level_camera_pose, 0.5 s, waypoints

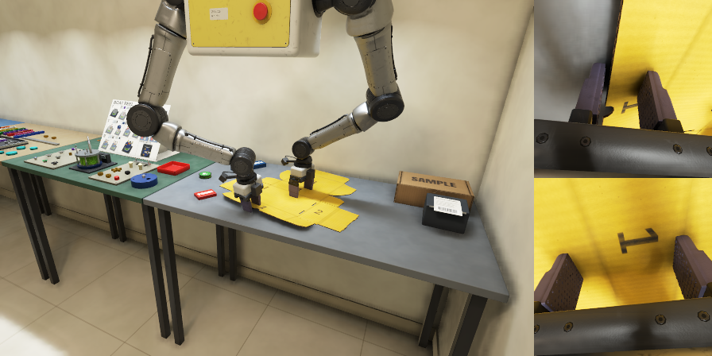R 144 489 1113, 0 100 0, 64 0 77, 94. L -46 483 967, 14 98 17, 62 -22 76, 36. Base. Camera 503, 1 37 93, 100 -2 0
R536622528500600500564500577094 L488621492514598517562478576036 B500500500

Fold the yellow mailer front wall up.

R536625528500600500564500577094 L491613495528590534557455569036
